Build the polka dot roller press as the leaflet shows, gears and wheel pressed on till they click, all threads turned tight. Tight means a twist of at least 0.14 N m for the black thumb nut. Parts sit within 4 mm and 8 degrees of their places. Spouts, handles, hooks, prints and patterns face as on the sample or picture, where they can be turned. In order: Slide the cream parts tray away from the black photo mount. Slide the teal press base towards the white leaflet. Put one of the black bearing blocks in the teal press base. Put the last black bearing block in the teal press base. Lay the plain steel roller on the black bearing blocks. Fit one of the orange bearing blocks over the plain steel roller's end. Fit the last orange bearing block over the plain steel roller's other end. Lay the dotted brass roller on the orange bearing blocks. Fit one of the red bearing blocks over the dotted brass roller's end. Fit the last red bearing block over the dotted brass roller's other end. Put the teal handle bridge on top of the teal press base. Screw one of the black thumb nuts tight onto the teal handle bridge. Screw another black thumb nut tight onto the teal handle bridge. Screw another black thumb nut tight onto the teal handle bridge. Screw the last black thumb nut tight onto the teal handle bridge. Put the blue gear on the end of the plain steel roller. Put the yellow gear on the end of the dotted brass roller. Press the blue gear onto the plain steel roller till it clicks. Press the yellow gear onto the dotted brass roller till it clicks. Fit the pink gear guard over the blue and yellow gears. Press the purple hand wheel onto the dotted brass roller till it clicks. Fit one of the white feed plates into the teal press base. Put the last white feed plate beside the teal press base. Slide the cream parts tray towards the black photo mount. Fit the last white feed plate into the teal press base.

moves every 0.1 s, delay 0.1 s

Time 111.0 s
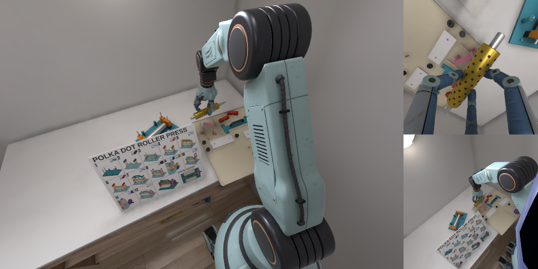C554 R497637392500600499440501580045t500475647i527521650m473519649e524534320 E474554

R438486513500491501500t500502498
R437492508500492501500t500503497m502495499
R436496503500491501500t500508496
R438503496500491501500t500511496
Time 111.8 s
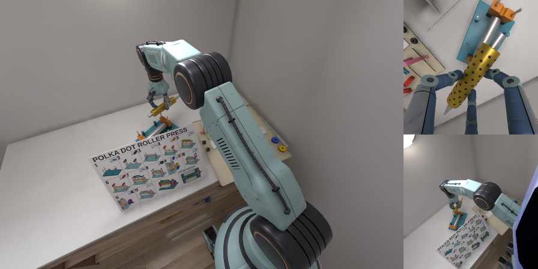C554 R447639389500600499422501563045t500475646i527520650m473519649e498556323 E474554

R474534473500495501500
R485530480500497501500t500504500m502495499
R493525486500498501500t500508498
R498516493t500511495
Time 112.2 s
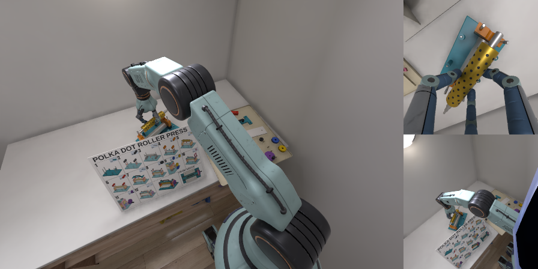C554 R437655379499600499418500558045t500472649i527518650m473517649e493559321 E474554

R500508497t500513494m502496499
R500503499
hold
Rt500502499
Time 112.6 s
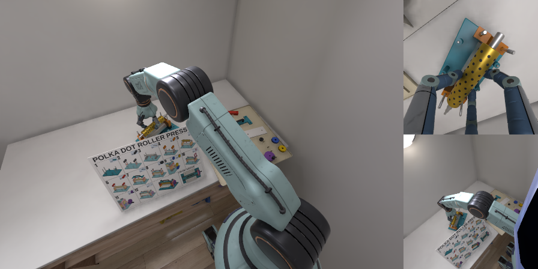C554 R436657378499600499418500557045t500475647i527520650m473519649e492560321 E474554

Rt500503499m502495499
Rt500504499
Rt500508498
Rt500511497
